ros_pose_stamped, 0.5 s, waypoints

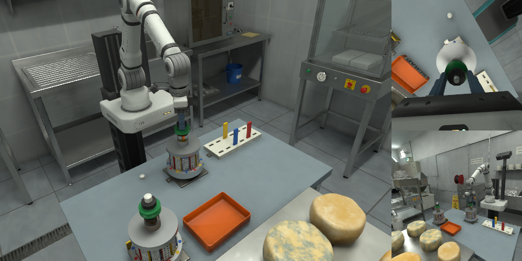R 548 -62 243, -1 0 -100, -83 55 1, 46. Base. Camera 1273 -574 777, -66 52 -54, 64 77 -4
pose: {position: {x: 0.5477, y: -0.0623, z: 0.2430}, orientation: {x: 0.472, y: -0.882, z: -0.002, w: 0.003}}
gripper: {position: 0.0458}
base: {forward: 0.0000, left: 0.0000, turn_left: 0.000}

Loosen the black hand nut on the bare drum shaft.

pose: {position: {x: 0.5476, y: -0.0624, z: 0.2431}, orientation: {x: 0.746, y: -0.666, z: -0.003, w: 0.002}}
gripper: {position: 0.0006}
base: {forward: -0.0005, left: 0.0000, turn_left: 0.001}
